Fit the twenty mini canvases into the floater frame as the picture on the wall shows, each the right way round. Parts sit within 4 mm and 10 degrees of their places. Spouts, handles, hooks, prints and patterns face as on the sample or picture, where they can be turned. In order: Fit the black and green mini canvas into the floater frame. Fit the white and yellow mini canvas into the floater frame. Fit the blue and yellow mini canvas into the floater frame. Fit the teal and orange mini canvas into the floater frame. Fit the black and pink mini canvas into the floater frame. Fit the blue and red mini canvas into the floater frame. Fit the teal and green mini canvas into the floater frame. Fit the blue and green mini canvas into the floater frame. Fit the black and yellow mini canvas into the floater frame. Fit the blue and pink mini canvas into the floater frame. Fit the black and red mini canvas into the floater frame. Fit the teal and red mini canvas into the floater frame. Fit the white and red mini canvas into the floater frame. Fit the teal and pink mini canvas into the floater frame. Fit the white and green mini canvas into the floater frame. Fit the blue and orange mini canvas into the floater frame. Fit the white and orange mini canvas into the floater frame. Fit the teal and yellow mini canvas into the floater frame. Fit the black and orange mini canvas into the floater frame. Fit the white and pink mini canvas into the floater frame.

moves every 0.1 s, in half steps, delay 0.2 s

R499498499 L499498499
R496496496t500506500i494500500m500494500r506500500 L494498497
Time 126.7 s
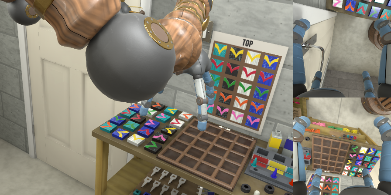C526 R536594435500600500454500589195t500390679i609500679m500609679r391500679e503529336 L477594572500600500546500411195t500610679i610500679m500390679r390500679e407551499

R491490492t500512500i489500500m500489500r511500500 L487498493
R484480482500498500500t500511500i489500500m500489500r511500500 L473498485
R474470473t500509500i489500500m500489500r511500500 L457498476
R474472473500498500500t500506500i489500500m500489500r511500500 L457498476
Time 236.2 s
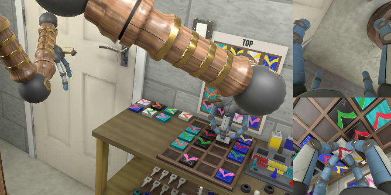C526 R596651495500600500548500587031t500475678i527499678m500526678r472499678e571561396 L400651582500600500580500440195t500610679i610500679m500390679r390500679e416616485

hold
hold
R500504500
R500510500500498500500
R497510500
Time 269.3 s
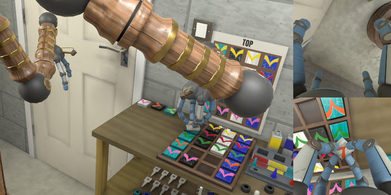C526 R567646501500600501483499599032t500475677i528500679m500526678r474499678e569563395 L400651582500600500580500440195t500610679i610500679m500390679r390500679e415616485

R531498411499436499500e510466425
R531502411499436501500e506466426
R530508413499438501500e503468432
R526516428499448499500
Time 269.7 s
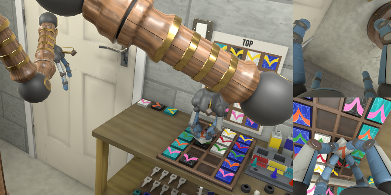C526 R574646482501600501439500579032t500475677i528500679m500526678r474499678e571556376 L400651582500600500580500440195t500610679i610500679m500390679r390500679e415616485

R517524447499460499500
R509522467499476501500
R504518484499490501500
R500508494
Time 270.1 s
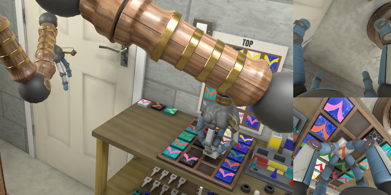C526 R579651467500600500414500551032t500475677i528500679m500526678r474499678e571553366 L400651582500600500580500440195t500610679i610500679m500390679r390500679e416616485

hold
hold
hold
hold
R496498502
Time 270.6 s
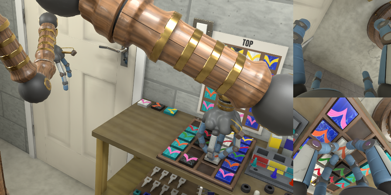C526 R579653466500600500414500550032t500475677i528500679m500526678r474499678e570553366 L400651582500600500580500440195t500610679i610500679m500390679r390500679e416616485

hold
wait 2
R499502501
R497508503501498499500
R497510503
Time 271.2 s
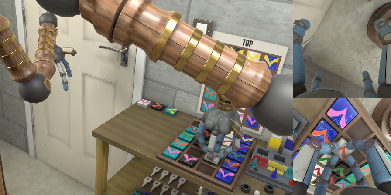C526 R579653466500600500414500550032t500475677i528500679m500526678r474499678e570553367 L400651582500600500580500440195t500610679i610500679m500390679r390500679e416616485

R497506500
R499502499
hold
hold
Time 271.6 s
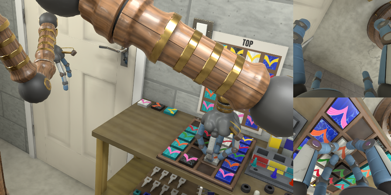C526 R579655467500600500413500550032t500475677i528500679m500526678r474499678e570555367 L400651582500600500580500440195t500610679i610500679m500390679r390500679e416616485

hold
Rt500509495i482500491m500484492r517501491
Rt500502498i491500495m500493496r507501496
Rt500494501i502500499m500503500r496501500
R497494500t500491502i506501501m500507501r492501501
R493486507500504500500t500491502i507501501m500509502r492501501
R488478519501512499500t500496501i505501501m500506501
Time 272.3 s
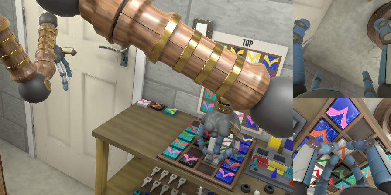C526 R579655467500600500413500550035t500472677i528499677m500527677r473500678e570554367 L400651582500600500580500440195t500610679i610500679m500390679r390500679e416616485

R479472540504522498500r498500500
R468466563508534497500
R458466586511548497500e499526554
R450468604514558497500e497534571
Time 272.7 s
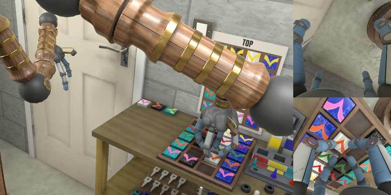C526 R577650473501600502420500560048t500466679i534500679m500534679r466500679e570556371 L400651582500600500580500440195t500610679i610500679m500390679r390500679e416616485

R446480611516560498500
R444494612517560499500
R446498611517562502500
R446498611519562504500e469554586
